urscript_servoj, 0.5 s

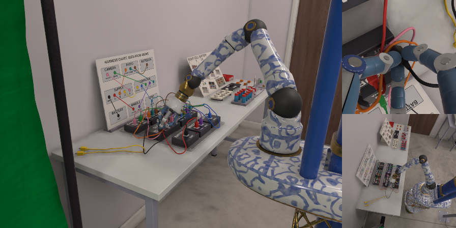R joints 50 43 48 114 0 15 -61, 570 18 877, 39 42 -82, 58 58 57, 6, tips 0 -5 143, 13 5 146, -13 5 146. Torso joints 509. Base. Camera -92 1018 1375, 49 -80 -34, -85 -52 0
servoj([0.8692, 0.7560, 0.8389, 1.9948, -0.0033, 0.2696, -1.0620])
rq_move(245)
set_thumb([0.000, -0.005, 0.143])
set_index([0.013, 0.005, 0.146])
set_middle([-0.013, 0.005, 0.146])
set_torso([0.509])
set_base([0.000, 0.000, 0.0000])

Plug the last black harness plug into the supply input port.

servoj([0.8551, 0.7745, 0.8261, 1.9389, -0.0097, 0.3078, -1.0625])
rq_move(255)
set_thumb([0.000, 0.004, 0.137])
set_index([-0.009, -0.005, 0.132])
set_middle([0.010, -0.005, 0.132])
